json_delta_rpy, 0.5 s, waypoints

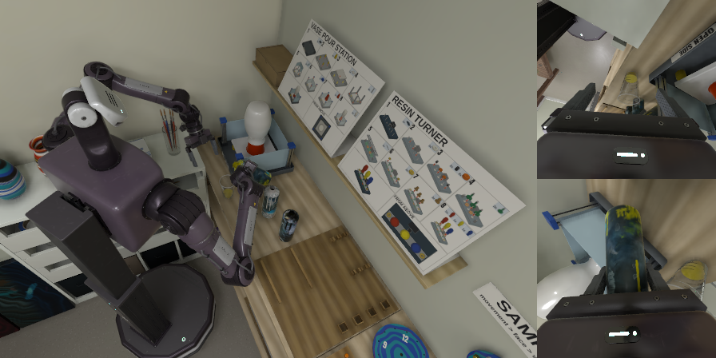R 536 -170 150, 71 21 -67, -70 12 -70, 65. L 481 30 161, -18 -47 -86, 97 -22 -8, 110. Base. Camera -220 -591 1174, 58 25 -78, 50 -86 9

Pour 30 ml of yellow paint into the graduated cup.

{"right": {"position": {"x": 19.7, "y": -28.0, "z": -3.5}, "rotation": {"roll": 14.3, "pitch": 7.9, "yaw": -28.9}, "grip": 0.50}, "left": {"position": {"x": -0.5, "y": 0.4, "z": 0.2}}, "base": {"forward": -0.1, "left": 0.0, "turn_left": 0.0}}
